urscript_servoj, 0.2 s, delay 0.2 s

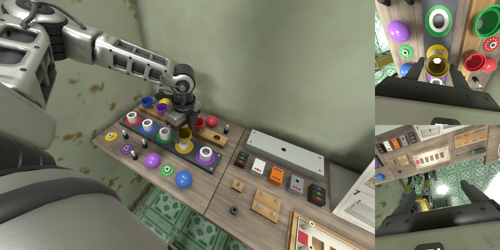R joints 12 124 21 121 -43 98 -143, 265 -305 1211, 0 0 -100, 0 -100 0, 110. L joints 105 55 -123 114 -90 68 -43, 393 245 910, 0 0 -100, 99 -16 0, 63. Torso joints 438. Base. Head 33 46. Camera 108 44 1312, 58 38 -72, 55 -84 0
servoj([0.2171, 2.1614, 0.3706, 2.1081, -0.7557, 1.7172, -2.4913]) # right
rq_move(0) # right
servoj([1.8330, 0.9587, -2.1519, 1.9891, -1.5744, 1.1801, -0.7496]) # left
rq_move(108) # left
set_torso([0.438])
set_base([0.000, 0.000, 0.0000])
set_head([0.5778, 0.7984])

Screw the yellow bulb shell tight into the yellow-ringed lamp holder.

servoj([1.8442, 0.9562, -2.1659, 1.9896, -1.5695, 1.1692, 0.2134]) # left
set_base([0.000, 0.000, 0.0001])
set_head([0.5768, 0.7982])
